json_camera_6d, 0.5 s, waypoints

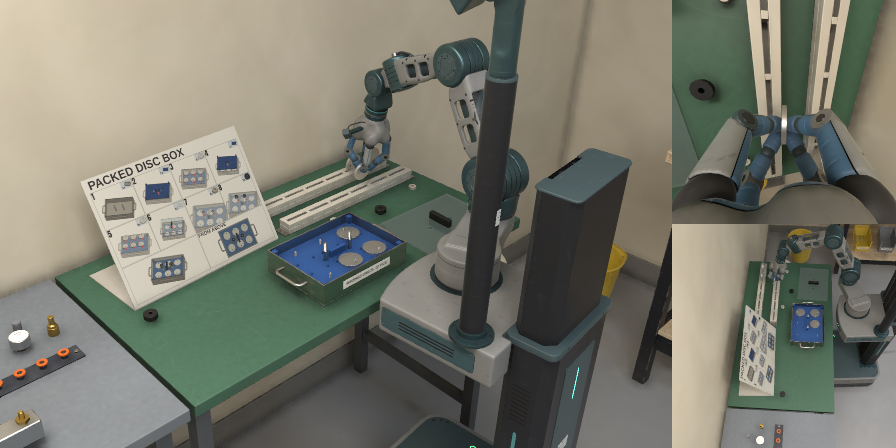R 77 -164 2104, -16 75 64, 5 -64 76, 8, tips 0 -14 156, 14 0 156, 0 13 157, -15 0 156. Base. Camera 1022, 0 -86 -51
{"arm": {"position": [0.077, -0.164, 2.104], "rotation": [-0.986, -0.152, -0.064, 0.050, -0.645, 0.763], "gripper": 0.008, "thumb": [0.000, -0.014, 0.156], "index": [0.014, 0.000, 0.156], "middle": [0.000, 0.013, 0.157], "ring": [-0.015, 0.000, 0.156]}, "base": [0.000, 0.000, 0.000]}

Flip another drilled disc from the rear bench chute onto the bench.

{"arm": {"position": [0.169, -0.125, 2.061], "rotation": [-0.942, -0.275, -0.192, 0.092, -0.763, 0.640], "gripper": 0.000, "thumb": [0.000, -0.005, 0.152], "index": [0.000, 0.000, 0.149], "middle": [0.000, -0.003, 0.148], "ring": [0.001, 0.000, 0.148]}, "base": [0.000, 0.000, 0.000]}
